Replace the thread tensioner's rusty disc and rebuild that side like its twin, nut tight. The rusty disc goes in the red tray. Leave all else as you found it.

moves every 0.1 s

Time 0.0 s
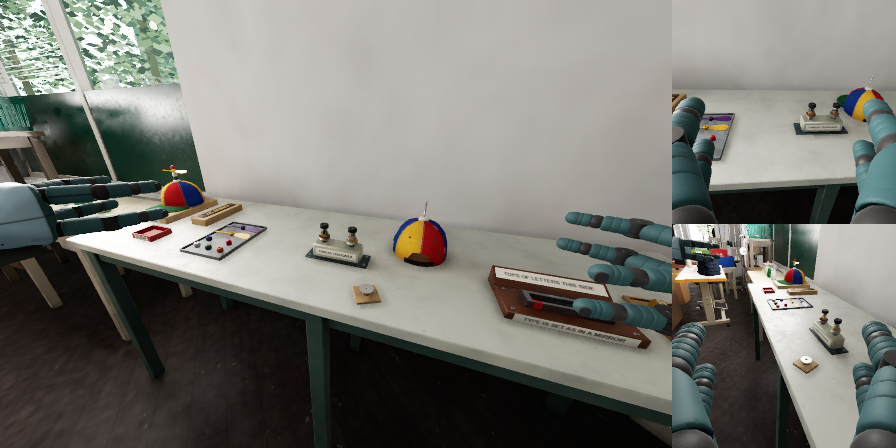C523 R566530303419507559559495581112t519434631i519566631m481566631r481434631e617595239 L424522331542508590591496458112t519566631i519434631m481434631r481566631e386590262 E500524

R500500499 L500499499
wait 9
R500498499 L500498499
R500493499e500494500 L500494499e500495500
R500487499e500488500 L500488499e501489500
R500481499e499481500 L500482499e501483500
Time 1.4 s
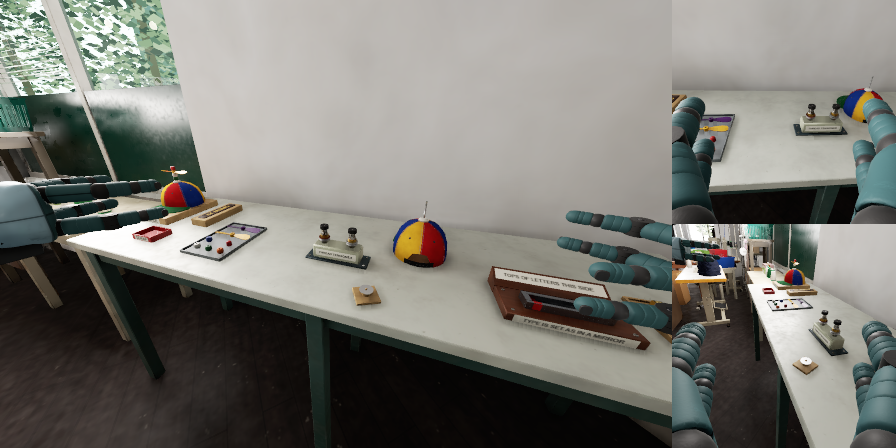C523 R566530303419507559559495581112t519434631i519566631m481566631r481434631e618595239 L424522331542508590591496458112t519566631i519434631m481434631r481566631e386590262 E500524

R500476498e500476500 L500476498e500476500
R500470499e502470501 L500469498e498470500
R500467499e503468501 L500467499e497467501
R499469499e502470501 L499469499e498470501
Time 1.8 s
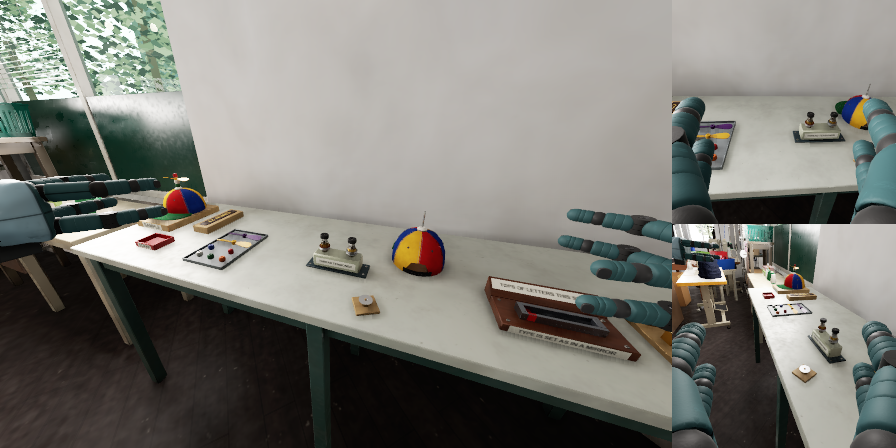C523 R567529303419507559559495581112t519434631i519566631m481566631r481434631e618594239 L424521331542508590591496458112t519566631i519434631m481434631r481566631e386589262 E500524

R499472499e501473500 L499472499e499473500
R500473499e500474500 L500473499e500474500
R500473499e500473500 L500472499e500473500
R500472498e500473500 L500472499e500473500
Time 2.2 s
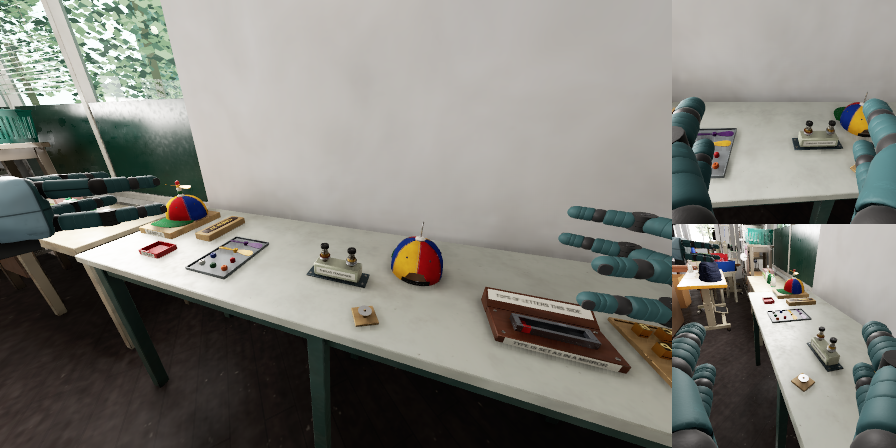C523 R566528303419507559559495581112t519434631i519566631m481566631r481434631e619593239 L424520331542508590591496458112t519566631i519434631m481434631r481566631e385589262 E500524

R500474499e499474500 L500473498e501475500
R500473499e499474500 L500474498e501475500
R500472499e500473500 L500472499e500473500
R500471499e501472500 L500472499e499472500
